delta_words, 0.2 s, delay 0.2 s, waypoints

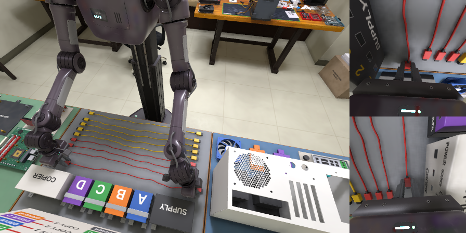R -516 766 270, -2 100 -7, -17 -7 -98, 16. L 104 765 151, 38 92 -8, 21 0 98, 16. Base. Camera 1540, 1 82 58, 100 -1 0

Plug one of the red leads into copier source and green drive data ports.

R right 5 up 58 away 1 ccw 13 close 16 L left 58 up 57 away 13 cw 13 close 15 B500499500
